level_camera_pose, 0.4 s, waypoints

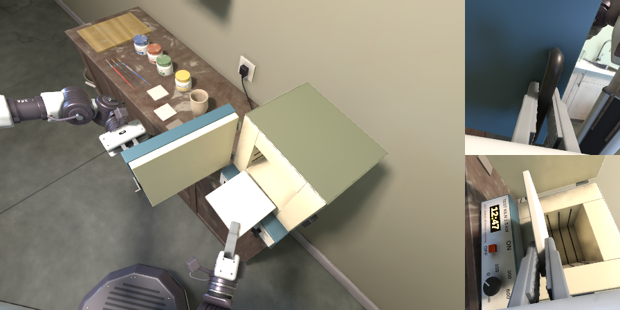R 77 624 166, 22 1 97, 0 -100 1, 9. L -165 568 283, 62 0 -79, -79 0 -62, 13. Camera 798, 9 86 51, 99 -11 0
R519656291522501597500400501009 L459642321562500421421500438013

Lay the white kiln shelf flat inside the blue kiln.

R533655302523499597500400499001 L458642321565500424424500435000
